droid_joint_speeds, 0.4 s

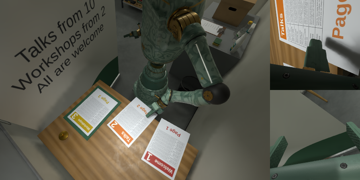R joints -39 54 -42 107 83 87 146, 162 -410 35, 79 -41 -45, -61 -59 -53, 110. L joints -9 78 -65 114 -27 -62 -124, 249 438 37, 69 18 -70, -68 -15 -72, 0. Torso joints 399. Base. Camera 419 674 861, -15 -48 -87, -96 29 1

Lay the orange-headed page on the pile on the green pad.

[0.00, 0.00, 0.00, 0.00, 0.00, 0.00, 0.00, 0.00, -0.32, -1.02, 0.10, -0.30, -0.29, -1.36, 0.43, 1.00, 0.000, 0.000, 0.000, 0.000]
